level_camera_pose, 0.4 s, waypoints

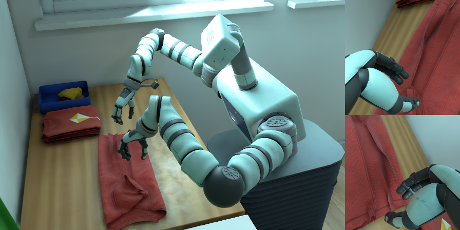R -172 677 1049, 0 100 0, -67 0 -74, 33, tips 13 17 104, 18 62 105, 3 62 105. L -114 669 826, 8 100 -2, 98 -8 -18, 33, tips 12 -17 105, 18 -62 105, 4 -62 105. Base. Camera 1536, 0 53 85, 100 0 0
R457669512500600500433500426033t500500500i500500500m500500500 L472667457508600498598492482033t500500500i500500500m500500500 B500500500

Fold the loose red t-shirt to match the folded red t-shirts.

R462669514500600500473500404033 L457667475504600497581495441033
